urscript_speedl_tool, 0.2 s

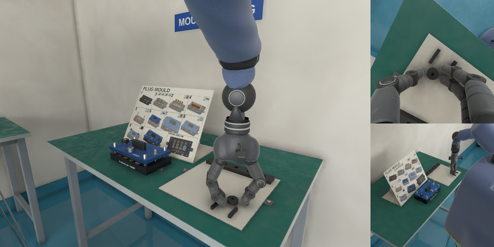R 125 329 493, 0 100 -1, -99 0 15, 38, tips 0 -31 176, 15 29 178, -15 29 178. Base. Camera 1136, 0 26 97, 100 1 0

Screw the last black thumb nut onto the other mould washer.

speedl(in_tool([0.000, 0.000, 0.000, 0.00, 0.00, 0.00]), a=5)
rq_move(203)
set_thumb([0.000, 0.018, 0.000])
set_index([0.000, -0.019, 0.000])
set_middle([0.000, -0.023, 0.000])
set_base([0.000, 0.000, 0.00])
